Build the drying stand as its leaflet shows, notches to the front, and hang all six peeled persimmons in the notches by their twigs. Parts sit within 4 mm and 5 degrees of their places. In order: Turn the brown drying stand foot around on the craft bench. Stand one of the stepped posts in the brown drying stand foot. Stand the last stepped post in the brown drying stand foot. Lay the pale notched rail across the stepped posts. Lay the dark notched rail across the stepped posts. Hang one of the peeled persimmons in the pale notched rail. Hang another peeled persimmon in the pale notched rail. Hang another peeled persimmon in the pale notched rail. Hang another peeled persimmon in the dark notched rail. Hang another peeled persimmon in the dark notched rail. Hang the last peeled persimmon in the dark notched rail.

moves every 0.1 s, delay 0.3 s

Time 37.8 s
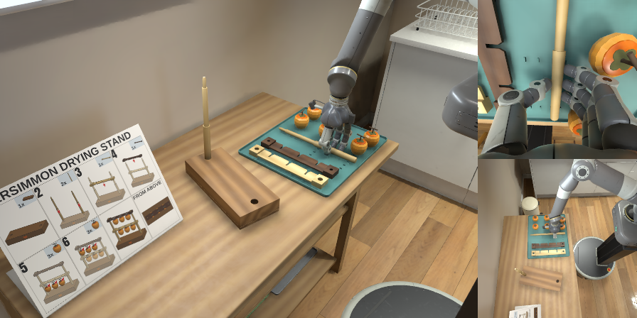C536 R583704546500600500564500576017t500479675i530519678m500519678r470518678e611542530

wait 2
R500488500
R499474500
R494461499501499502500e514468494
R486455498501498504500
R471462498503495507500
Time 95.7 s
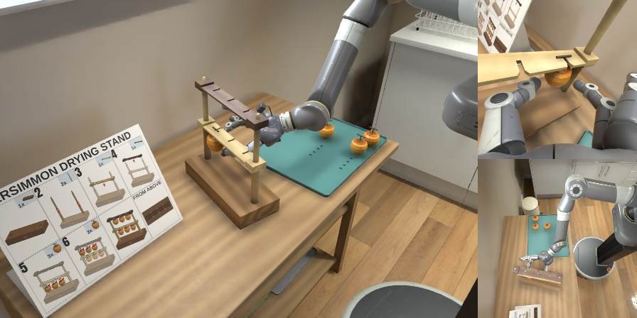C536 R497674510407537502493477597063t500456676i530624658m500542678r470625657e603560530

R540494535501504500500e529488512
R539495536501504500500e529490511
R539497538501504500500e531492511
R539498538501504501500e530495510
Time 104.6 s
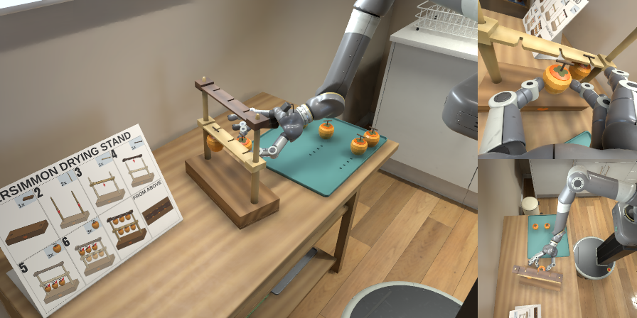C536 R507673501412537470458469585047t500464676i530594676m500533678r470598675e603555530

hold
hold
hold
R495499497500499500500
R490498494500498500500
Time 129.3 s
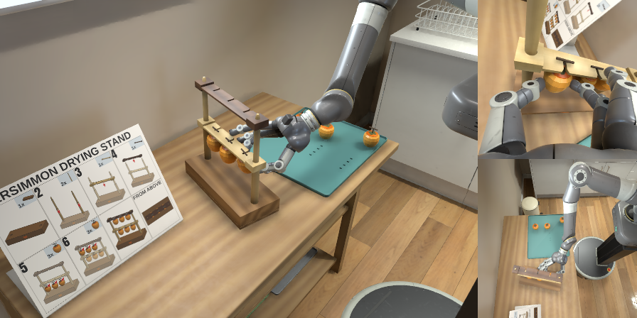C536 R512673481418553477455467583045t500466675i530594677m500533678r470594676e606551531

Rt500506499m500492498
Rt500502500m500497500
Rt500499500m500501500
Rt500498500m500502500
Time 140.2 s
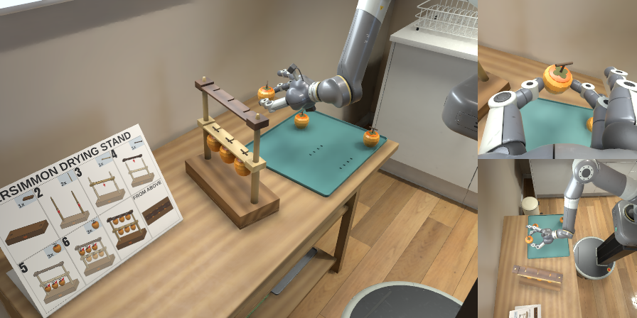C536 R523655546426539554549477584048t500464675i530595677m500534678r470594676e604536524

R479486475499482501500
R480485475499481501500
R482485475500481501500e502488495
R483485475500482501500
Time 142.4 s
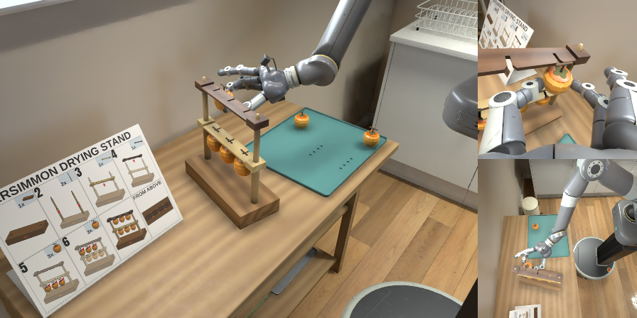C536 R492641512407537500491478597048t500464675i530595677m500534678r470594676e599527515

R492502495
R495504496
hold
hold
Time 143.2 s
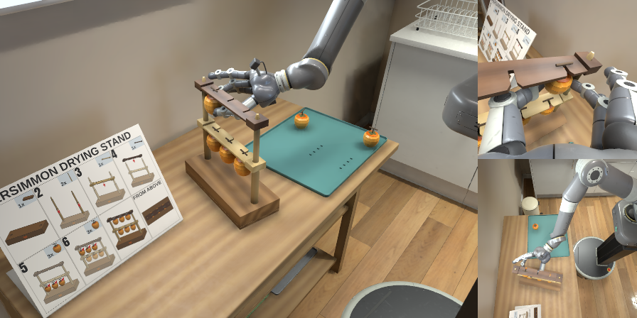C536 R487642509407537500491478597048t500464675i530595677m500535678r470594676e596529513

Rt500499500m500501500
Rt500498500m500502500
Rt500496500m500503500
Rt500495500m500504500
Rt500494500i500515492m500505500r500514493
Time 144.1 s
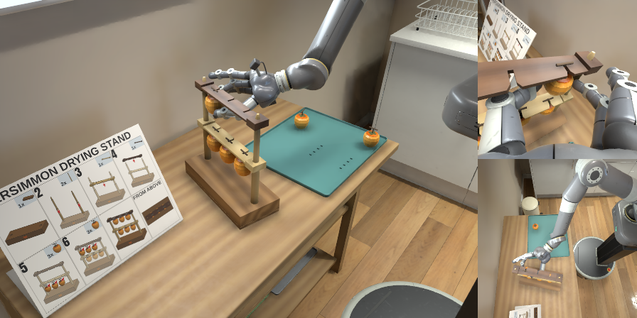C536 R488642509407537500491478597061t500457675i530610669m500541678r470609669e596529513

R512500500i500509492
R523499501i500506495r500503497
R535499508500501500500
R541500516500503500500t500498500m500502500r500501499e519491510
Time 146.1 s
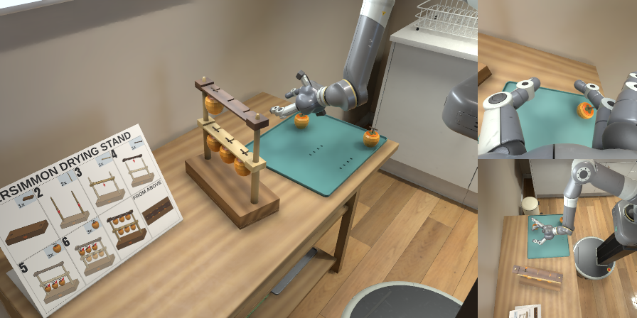C536 R545671563446545571568474568066t500455675i530624657m500543678r470622659e606543528

R536520518503517500500
R530521516502514500500
R519520512501510500500
R510519509501506500500
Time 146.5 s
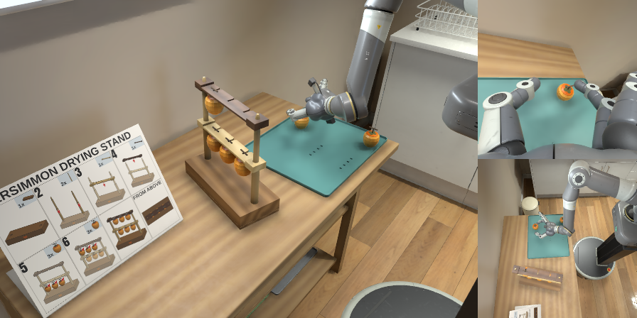C536 R562680572466543584583472548066t500455675i530624657m500543678r470622659e608554532

R504520507
R501520505
R499518504
R499515504
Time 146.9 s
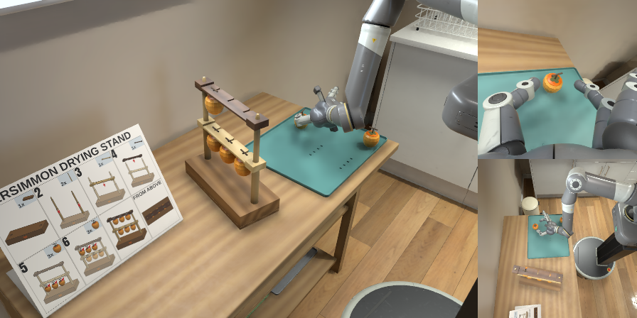C536 R566689576472542586586471542066t500455675i530624657m500543678r470622659e608564534

R499509502
R499503500
R500500500
hold
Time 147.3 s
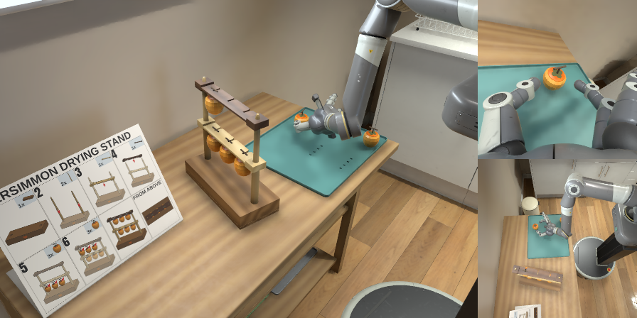C536 R566694577472542586586471542066t500455675i530624657m500543678r470622659e608570534

hold
R498507505
R496513510
R496514511
R497511510500500499500
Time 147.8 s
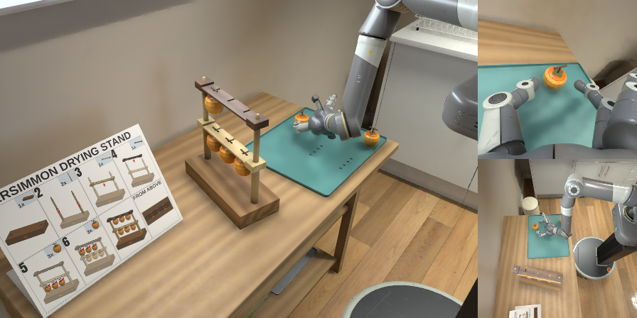C536 R565696579472542586586471542066t500455675i530624657m500543678r470622659e607571534

R497509508
R497507507
R499505504
hold
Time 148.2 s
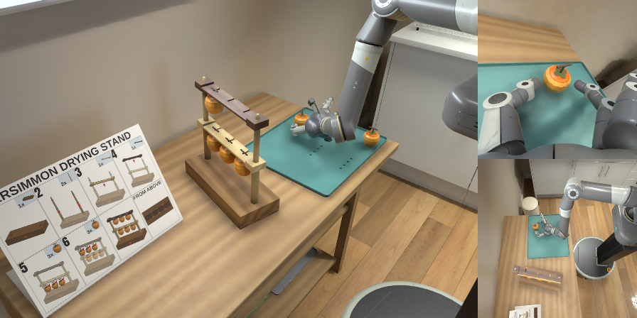C536 R564701583473542587586471541066t500455675i530624657m500543678r470622659e607576533

hold
Rt500504500m500496500r500502498
Rm500495500
Rt500505500m500495500
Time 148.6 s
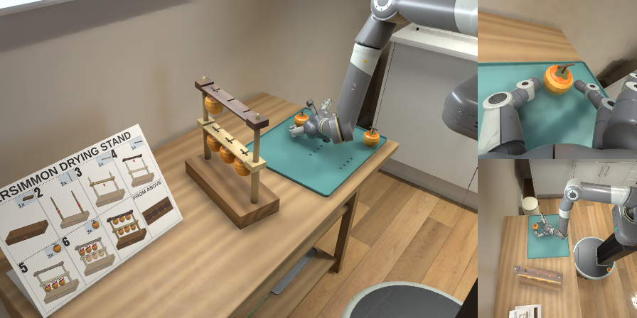C536 R564702584473542586586471542065t500455675i530624657m500543678r470622659e606577533

Rt500504500m500495500r500503497
Rt500504500m500495500
Rt500504500m500495500
Rt500504500m500499500
Rt500504500m500501500
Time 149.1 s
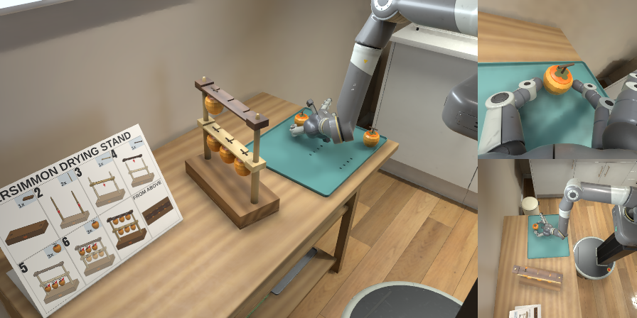C536 R564702584473542586586471542053t500461675i530624657m500536678r470621660e606577533

Rt500501500m500496499
Rt500503499i500498502m500490498r500501499
Rt500506499i500493506m500485497r500497502
Ri500491508m500487497r500493505
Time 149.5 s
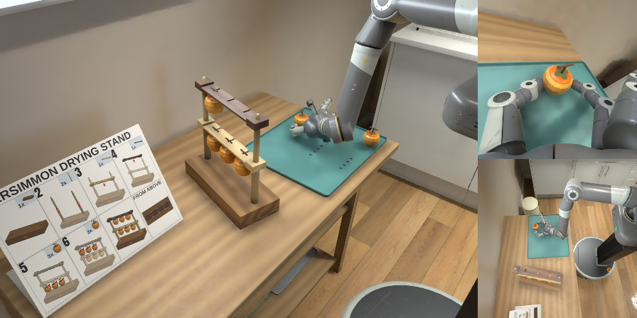C536 R564702584473542586586471542051t500463676i530624657m500537678r470621661e606577533

Rt500508498i500491507r500493505
Ri500491507r500496503
Ri500494504r500499500
Rt500508499i500497502r500501499
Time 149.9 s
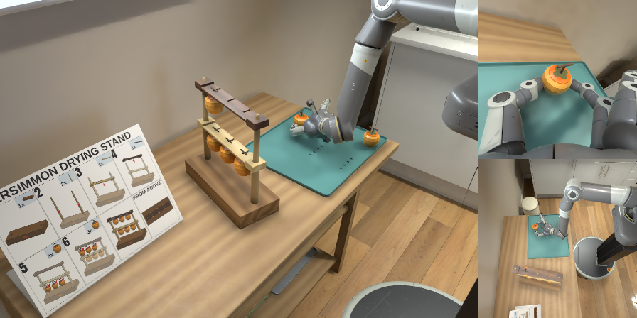C536 R564702584473542586586471542048t500462676i530613667m500534678r470608670e607577533

hold
R500498500i500496502r500503498
R500489500
R500477499
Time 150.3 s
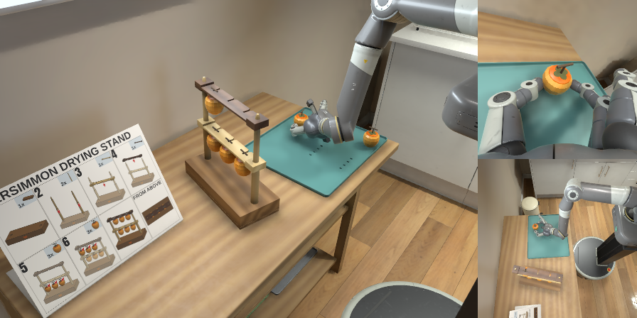C536 R564702584473542586586471542048t500463676i530609670m500534678r470604673e606577533

R497465493500498500500i500495503
R494459486500495500500
R489463475500491500500
R485470465501487500500
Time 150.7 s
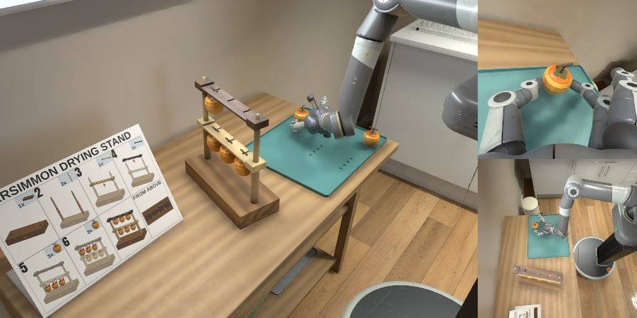C536 R563693582472542586586471543048t500463676i530604672m500534678r470604673e607568533

R482475460501485500500
R481478459500484500500
R480478459500484500500
R480477460501484500500
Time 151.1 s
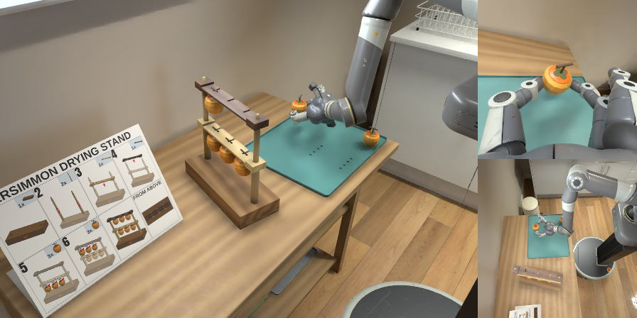C536 R556677566454542578575470560048t500463676i530600674m500534678r470604673e607554531

R478477460501483500500
R477477461500483500500
R477477462500484500500
R476477462500484500500
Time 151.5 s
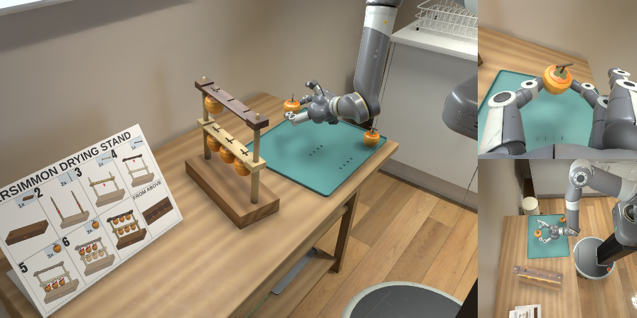C536 R546667548437542565557469576048t500463676i530600674m500534678r470604673e604544527

R475477462500483500500
R475477463500483500500e494474482
R474476465500483500500e494474480
R473476465500483500500e496474480
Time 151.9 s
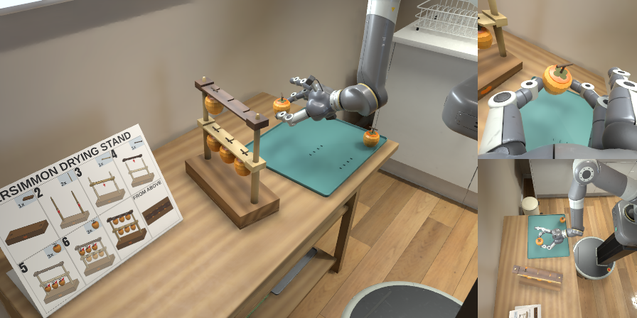C536 R535657530423543548537469588048t500463676i530600674m500534678r470604673e602534521

R472476465500483500500
R472477467500484500500
R473480470500486500500
R474484473500488500500
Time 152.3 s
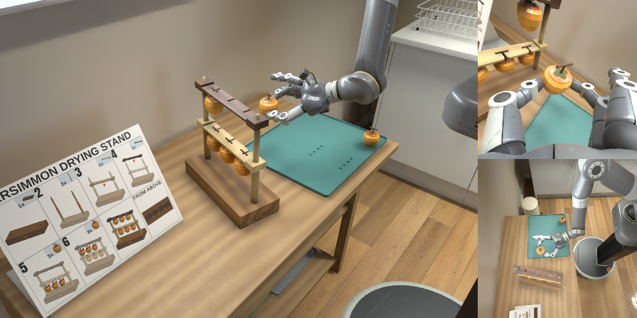C536 R525648516414542530517469593048t500463676i530600674m500534678r470604673e600522512

R475490478500492500500
R478496483500496500500e490498487
R481499486
R484500489
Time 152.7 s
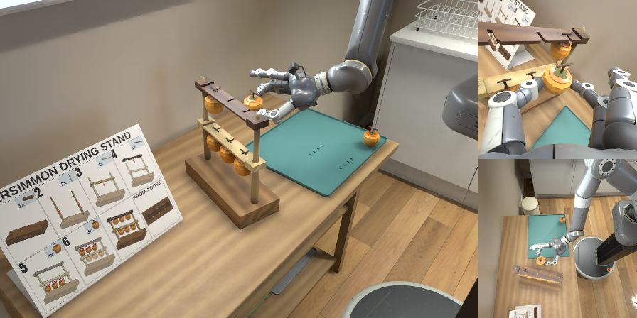C536 R512641503411543514500468595048t500463676i530600674m500534678r470604673e599517506

R492500494
R498500499
hold
R500499500
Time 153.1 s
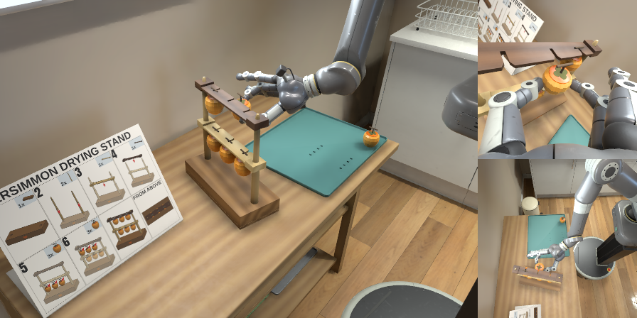C536 R506641499411543513499468595048t500463676i530600674m500534678r470604673e595517502

hold
hold
hold
R496499496500499500500
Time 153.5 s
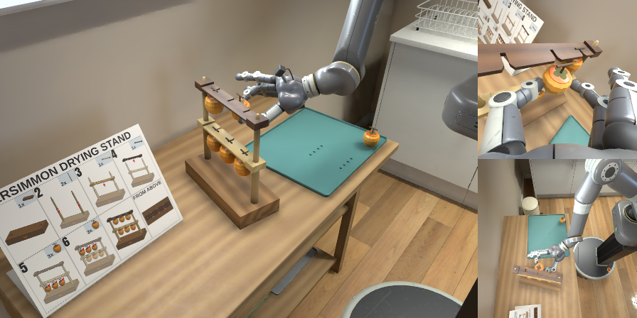C536 R506641499411543513499468595048t500463676i530600674m500534678r470604673e595517502

R492498493500498501500
R490499492500498501500
R490500493
R490499493
R491500493
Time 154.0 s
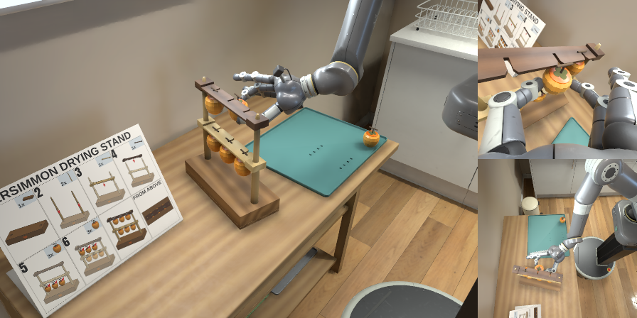C536 R503641496410542511497468595048t500463676i530600674m500534678r470604673e594518502

R493502494
R496503497
R498502499
hold
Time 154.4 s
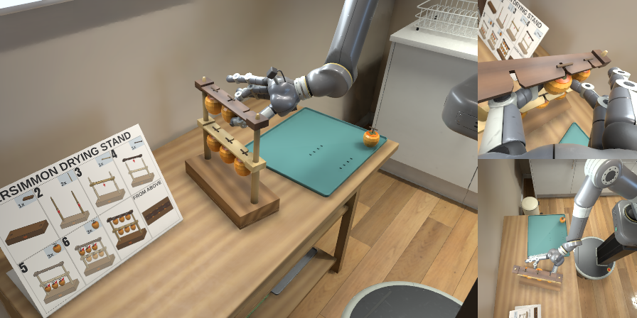C536 R499641494410542511497468595048t500463676i530600674m500534678r470604673e592519500

hold
Rt500506499m500492499r500503498
Rt500502500m500497500r500501499
R500500500t500499500m500501500r500501500
Rt500498500m500502500
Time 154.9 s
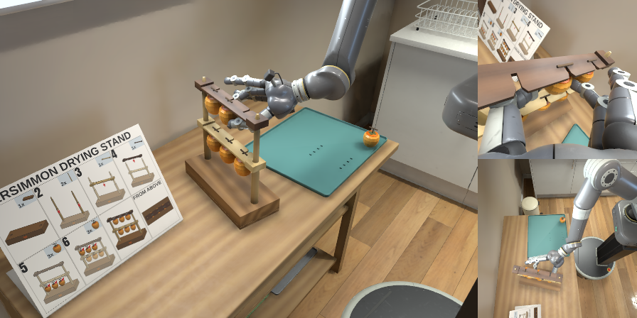C536 R499641493410542511497468595048t500463676i530600674m500534678r470604673e591520500

Rt500496500m500503500r500502499
Rt500495500m500504500
Rt500494500i500512493m500506500r500510493
Ri500518488r500510493
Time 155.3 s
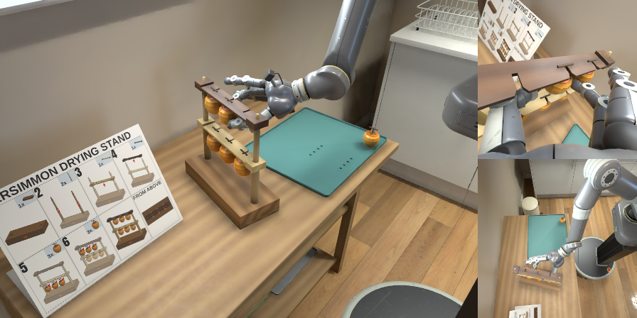C536 R499642493410542511497468595052t500461676i530600674m500536678r470604673e591520500

Ri500516488r500515489
Rt500499500i500512490
R502500500i500509493r500509493
R513500502r500506495
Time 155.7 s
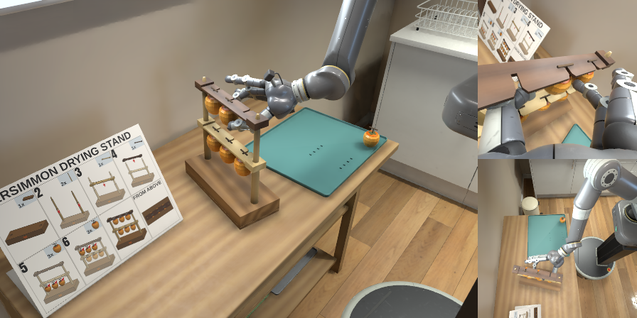C536 R498642493410542511497468595063t500456676i530613667m500541678r470613667e591520500

R525499505t500498500i500504497m500503500
R536500514499501500500e514493511
R541503523499503499500m500502500
R534512531498509498500
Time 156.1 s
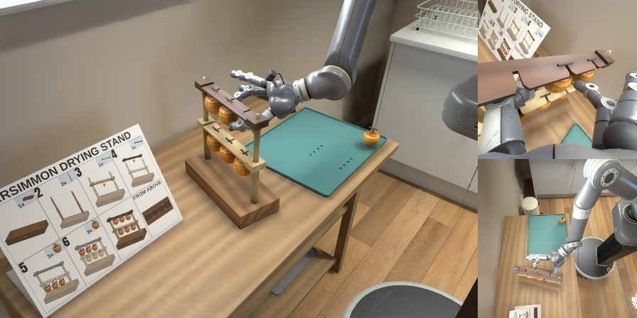C536 R502642494410542511497468595064t500455676i530624658m500542678r470623659e593519502

R522521537497515498500
R517525540497517497500
R516525539497518497500
R519524537496519497500e496516508
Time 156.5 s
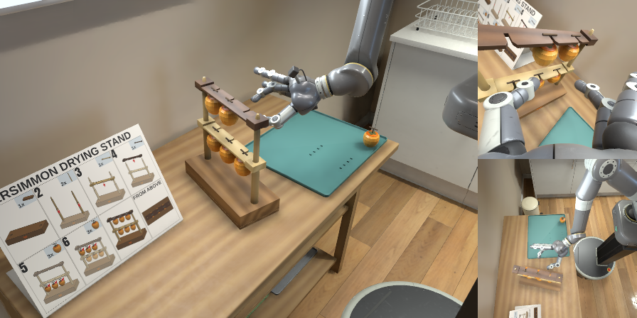C536 R519646507413545522509471595067t500454676i530625657m500544678r470624657e598520508

R522523536496519497500
R523522534497519497500
R525521532497519497500
R527520530497519497500
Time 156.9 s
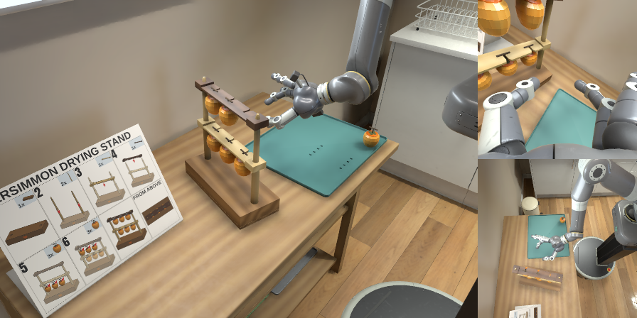C536 R526656523422549539531475592067t500454676i530625657m500544678r470624657e597527513

R529518529497519497500
R530517527497519497500
R531516525497519497500
R533515522497519497500
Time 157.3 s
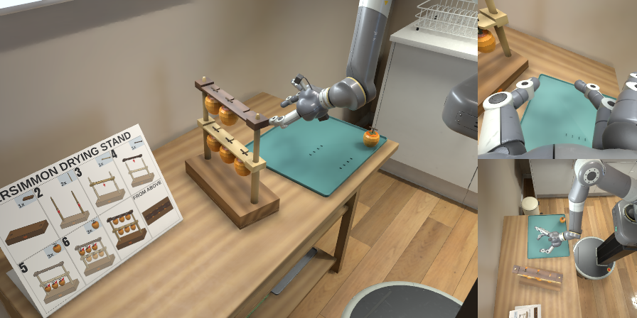C536 R540666539440555558557479579067t500454676i530625657m500544678r470624657e598533517

R535513520497519497500
R535511518497518497500
R535511515497518497500
R537510513497519497500
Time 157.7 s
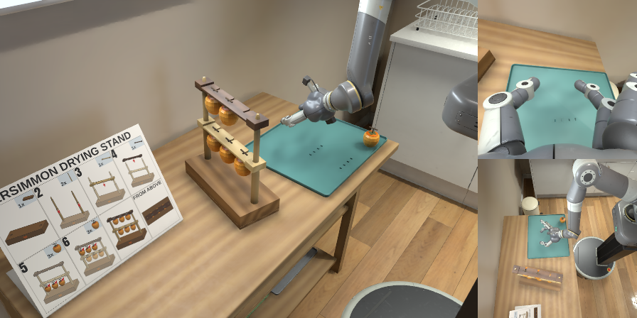C536 R555673549461561569577479561067t500454676i530625657m500544678r470624657e599536520

R538508511497519497500
R538506508497519497500
R538505505497519497500
R538504502496519497500
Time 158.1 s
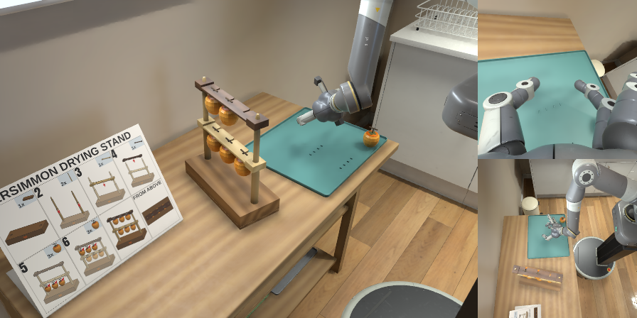C536 R569677555481565574589479541067t500454676i530625657m500544678r470624657e600537521

R537502500496519497500
R537500498497519497500
R536499495497518496500
R535498492496518496500
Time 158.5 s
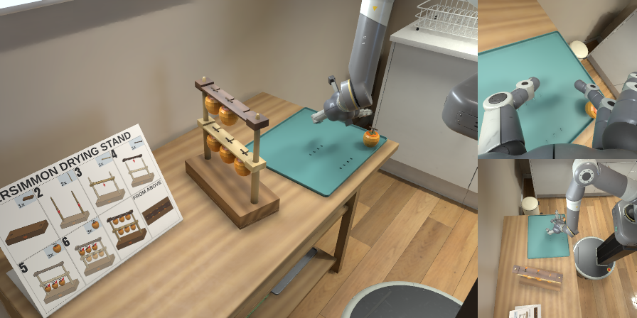C536 R587679557504569572596477516067t500454676i530625657m500544678r470624657e602536522

R535497490496519497500e507494502
R533497488497518497500e508495503
R528499488497516497500
R520506492497512498500
